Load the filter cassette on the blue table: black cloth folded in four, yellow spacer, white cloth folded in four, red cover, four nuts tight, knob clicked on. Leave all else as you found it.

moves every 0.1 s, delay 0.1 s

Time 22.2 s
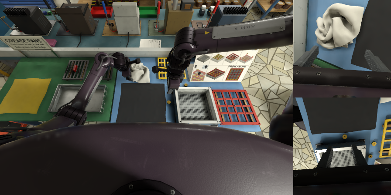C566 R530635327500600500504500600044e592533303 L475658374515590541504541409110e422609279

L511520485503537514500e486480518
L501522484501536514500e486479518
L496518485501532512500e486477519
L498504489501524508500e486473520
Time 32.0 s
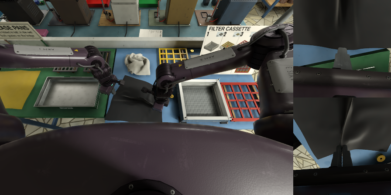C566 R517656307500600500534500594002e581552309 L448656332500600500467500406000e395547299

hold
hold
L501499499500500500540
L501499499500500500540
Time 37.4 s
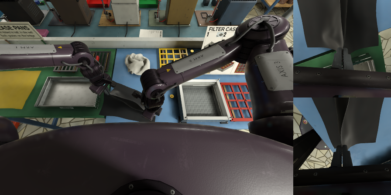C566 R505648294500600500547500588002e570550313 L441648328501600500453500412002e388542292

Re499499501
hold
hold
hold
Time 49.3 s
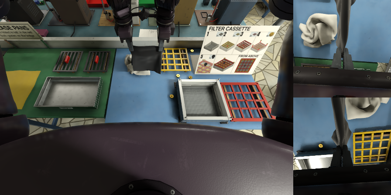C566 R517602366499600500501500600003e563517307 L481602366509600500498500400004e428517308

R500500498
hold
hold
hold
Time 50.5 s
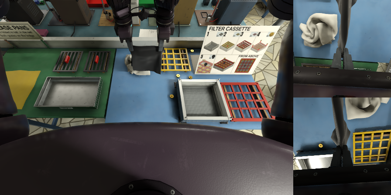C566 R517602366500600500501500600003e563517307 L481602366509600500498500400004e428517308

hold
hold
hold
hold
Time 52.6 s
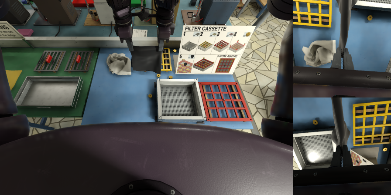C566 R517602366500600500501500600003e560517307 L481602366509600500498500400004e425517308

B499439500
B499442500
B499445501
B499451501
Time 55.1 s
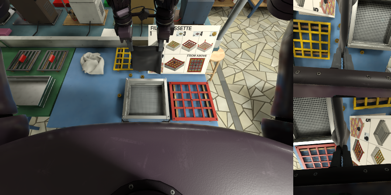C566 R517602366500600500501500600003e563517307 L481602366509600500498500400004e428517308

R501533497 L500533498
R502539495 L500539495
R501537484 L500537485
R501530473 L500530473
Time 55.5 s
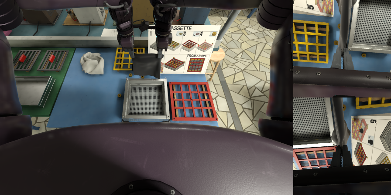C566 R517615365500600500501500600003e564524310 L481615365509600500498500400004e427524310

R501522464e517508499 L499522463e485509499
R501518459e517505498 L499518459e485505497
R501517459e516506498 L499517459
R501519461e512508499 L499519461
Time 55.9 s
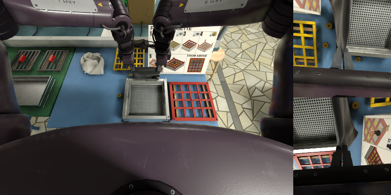C566 R517627351500600501501499600003e572528309 L481627352509600500498501400004e419528310

R501522464 L499522464
R501525466 L499525466
R501529468 L499528467
R501531469 L500531468
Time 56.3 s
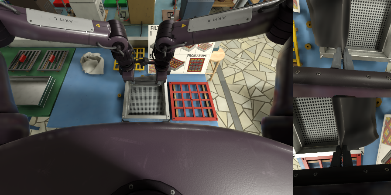C566 R517636336500600500501500600003e577532309 L481636337509600500499500400004e414533309

R501531470 L500532470
R501531471 L499531471e502517503
R501529473 L499528473e504515503
R501526475 L500525475
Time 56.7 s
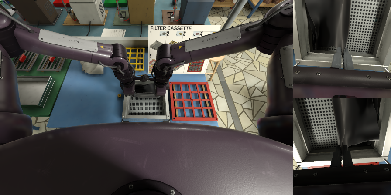C566 R517650324500600500501500600003e578540310 L480650324509600500499500400004e413541310

R501522477e496514502 L500522476
R501519478e495512502 L499520478
R500516481e497511502 L499516481
R501513484500500500523e498509501 L499512483500500501522
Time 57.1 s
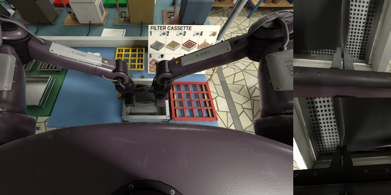C566 R517660314500600500501500600003e576547311 L480660314509600500499500400004e414547311

R501506490 L499506490
R501501495 L500501496
R501499498 L500499499
R500497499 L501495500
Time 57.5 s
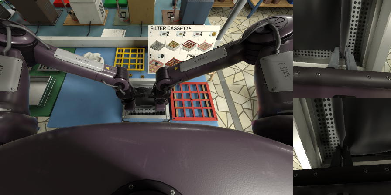C566 R517664310500600500501500600003e576549312 L480664310508600500499500400020e415550311

R500488497 L500487497
R500477494 L500478493
R500469495 L500469494
R501463499 L500463499e494476496
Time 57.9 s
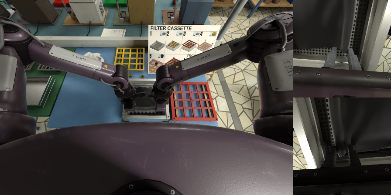C566 R517659308500600500501500600026e577546311 L480658309508600500499500400026e413547310

R503456508 L498456509500500501500e494471494
R506452518 L496452518500500502500e494469492
R510455526 L493456525499500504500
R513462529 L492462530499500505500
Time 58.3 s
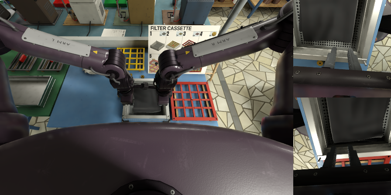C566 R518640312500600500501500600026e583535308 L479640313507600501499501400026e410534308

R512472525e509482491 L493472525500500505500
R509481517 L495481517500500504500
R504490508 L496490508
hold
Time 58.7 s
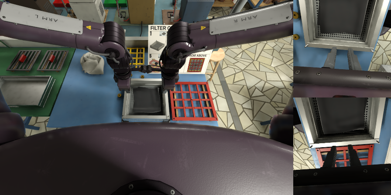C566 R523627323500600500501500600026e587526303 L476627324500600500499500400026e411526306

hold
hold
hold
hold
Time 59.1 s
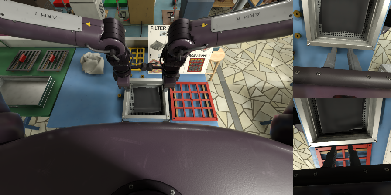C566 R523626324500600500501500600026e588526303 L476626324500600500499500400026e411526306

hold
R499500499
hold
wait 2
R510499498 L496499512502508500510
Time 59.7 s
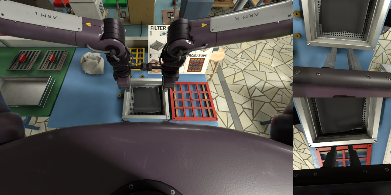C566 R523626324500600500501500600026e587526304 L476626324500600500499500400026e411526306

R522498498 L492499528505516501500
R535498499 L489499543507524501500e505493500
R544498499 L488500554509531502500e507492501
R547497498 L486500560510534504500e509496503
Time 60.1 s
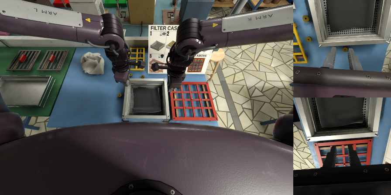C566 R532626323500600500501500600026e595526299 L473626336500600506477505403035e412524306

R544497497 L486502562510534505500e512499505
R534498498 L489506563511534506500e513510509
R523499499 L492511562511535507500e515518512
R511499499 L496517560510534508500e519525514
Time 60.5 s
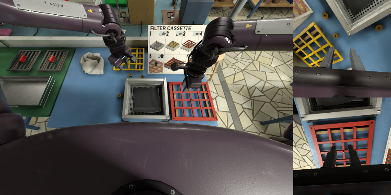C566 R550625323499600500501500600026e608527288 L467628363499598520431514429036e415525308

L499521560510532509500e523531515
L501524559510531510500e528536515
L503525556510530510500e531540513
L503529544508525509500e530541510
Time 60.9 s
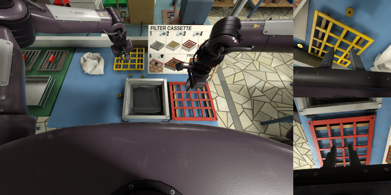C566 R553625323500600500501500600026e610527285 L467637390500594534404510473036e426537313

L502533532507518507500e529541505
L501532517505510504500e522538502
L500526504
L500514498
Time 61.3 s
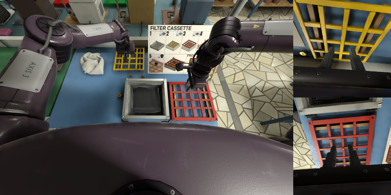C566 R553625322500600500501500600026e610527285 L468651405501591542400500501036e436553315

L499505497
L499500498500500500500
hold
hold
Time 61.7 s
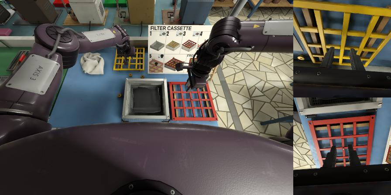C566 R553625323500600500501500600026e610527285 L468655405501591542400500502036e437556316

hold
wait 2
R498498499 L498498497
hold
R499499499
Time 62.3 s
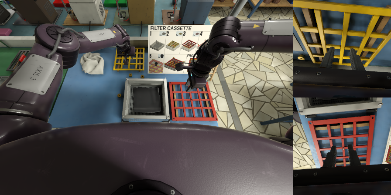C566 R553625323500600500501500600026e610527285 L468654405501591542400500502036e437556315

hold
hold
L498510499
L498521499
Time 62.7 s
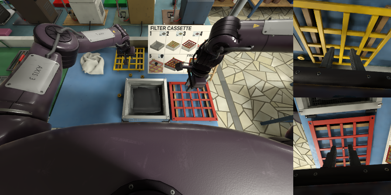C566 R552625323500600500501500600026e610527285 L468655405501591542400500501036e437556316

L499524499
L499520499
L499512498e510518495
Le504511496
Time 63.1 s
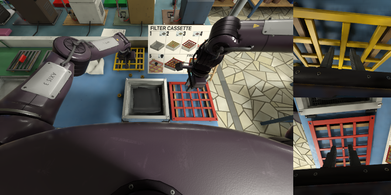C566 R552625323500600500501500600026e610527285 L467665406501591542400500502036e442564314

hold
L498498497501500500464
hold
L499498498500500500500
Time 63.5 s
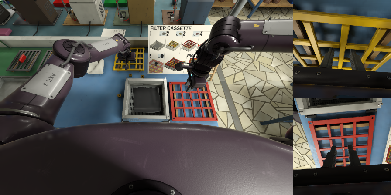C566 R553625323500600500501500600026e610527285 L467665405501590543400500502036e441566314

hold
hold
hold
hold
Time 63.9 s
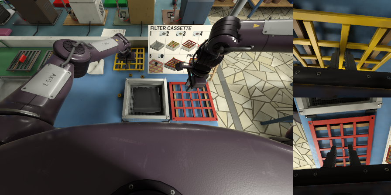C566 R552625323500600500501500600026e610527285 L467665406501590543400500502011e441565314

hold
L499485495
L499472491
L498465480e466476501
L498464467e456482496
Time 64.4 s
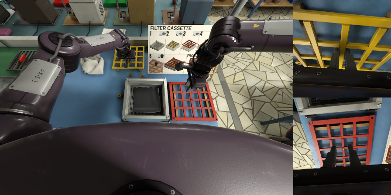C566 R552625322500600500501500600026e610527285 L467658403500590543400500502011e436560314

L499464458
L500469449
L501479441
L502491436
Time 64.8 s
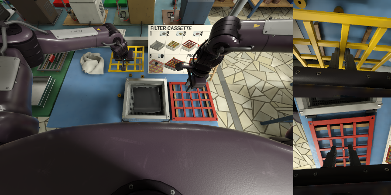C566 R553625323500600500501500600026e610527285 L467644384501590543400500502011e416551311

L502499434
L502501434
L507502436e490501494
L516502437e502501503
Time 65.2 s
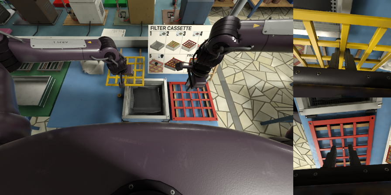C566 R553625323500600500501500600026e610527286 L468643356501590543400500502011e403549305

L528502442e520502513
L540502449e540502522
L547502455e555501526
L550501458e569493523
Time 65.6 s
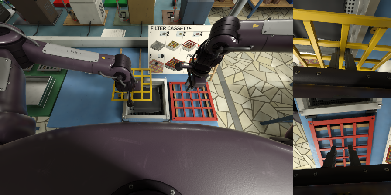C566 R553625323500600500501500600026e610527286 L481644332501590543400500501011e411550309

L543501463e570482516
L530500472e555483508
L517499483e532489502
L505499492
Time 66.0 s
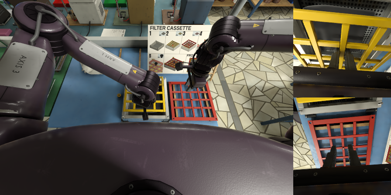C566 R552625323500600500501500600026e609527286 L497644318500590543400499502011e438544316

L499500498
hold
hold
hold
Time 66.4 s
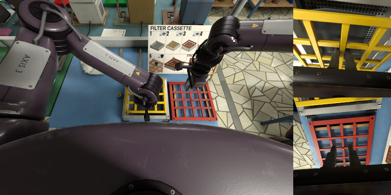C566 R552625323500600500501500600026e610527286 L498645318501591542400500502011e442543316

hold
L501498499
hold
hold
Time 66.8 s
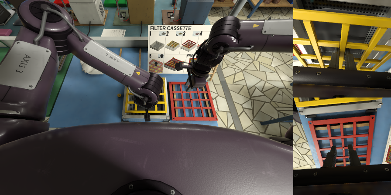C566 R552625323500600500501500600026e610527286 L499644318501591542400500502011e442543316

hold
hold
L499507499
L498515499
L498517499
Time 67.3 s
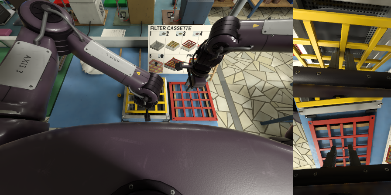C566 R552625323500600500501500600026e610527286 L499646318500591542400500502011e442544316

L498516499
L499513499
L499510498
L499504499
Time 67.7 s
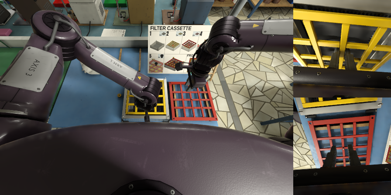C566 R552625323500600500501500600026e610527286 L498653318500591542400500502011e443549316

hold
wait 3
L499499499
L498499499
hold
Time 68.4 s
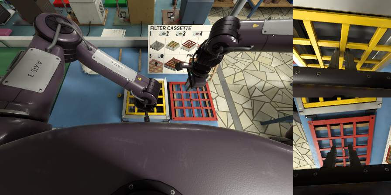C566 R552625323500600500501500600026e610527286 L498655318501591542400500502011e443550316

hold
L499499499
hold
L499503499
L499510499
L499515499
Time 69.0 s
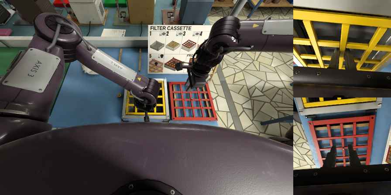C566 R552625323500600500501500600026e610527286 L498655318501591542400500501011e443550316

L499515499
L499511499
hold
L499501498
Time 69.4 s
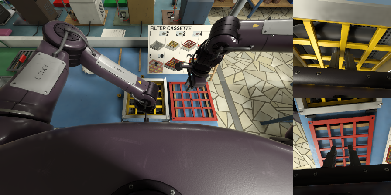C566 R552625323500600500501500600026e610527286 L498661318500590543400500502011e444554316

hold
hold
L499501498500500500522
hold
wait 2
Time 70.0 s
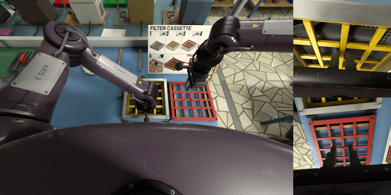C566 R552625323500600500501500600026e610527286 L498661318500590543400500502011e444555316

hold
hold
L499493499
L499481499
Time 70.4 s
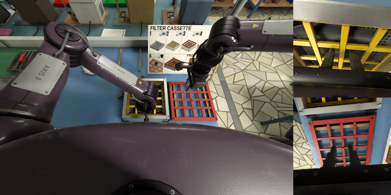C566 R552625323500600500501500600026e610527286 L498662318500590543400500502033e444555316

L497470501498497498500e489478501
L491463503496493497500
L483459507493486494500
L474457511490477491500
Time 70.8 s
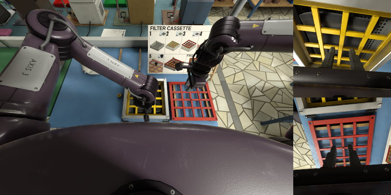C566 R552625323500600500501500600026e610527286 L496650319501592540400502497033e439547316

L467458515487470491500e446475486
L464461518486465491500e454472482
L463469520487461491500e457479480
L462481521488459492500
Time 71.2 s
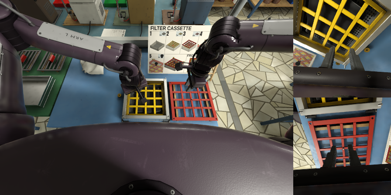C566 R553625323500600500501500600026e610527286 L484632326500597523412511454033e417535311

L461490521489459495500e475496486
L463493521490460497500e483493489
L469494518492465498500e492493493
L477496513494474499500e497492496
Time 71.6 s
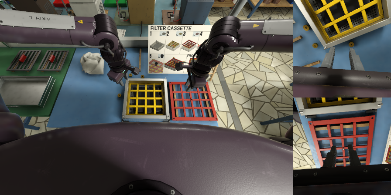C566 R553625323500600500501500600026e610527286 L468626336500600506456506410033e404532304

L486497507497485500500e501494499
L494498502499494500500
hold
hold
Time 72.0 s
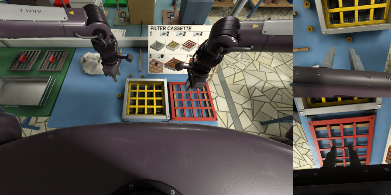C566 R553625323500600500501500600026e610527286 L461625340500600500481500402033e402529302

hold
hold
B500501500
B500505500
B500513500
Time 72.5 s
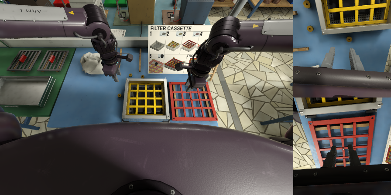C566 R552625323500600500501500600026e610527286 L461625340500600500481500402033e402530302

B500523500
B500532500
B500540501
B500548501
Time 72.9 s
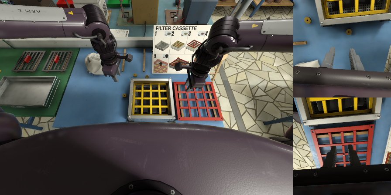C566 R552625323499600500501500600026e611527286 L460625340500600500481500402033e403530302

B500553500
B500557500
B500560500
B500562500
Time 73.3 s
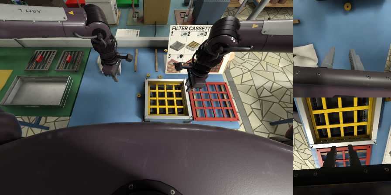C566 R552625323500600500501500600026e613527286 L461625340500600500481500402033e405530302

B500562500
B500561500
B500558501
B500553501
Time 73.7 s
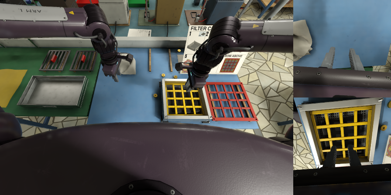C566 R553625323500600500501500600026e614527286 L461625340500600500481500402033e406530302

B500547500
B500541500
B500533500
B500525500
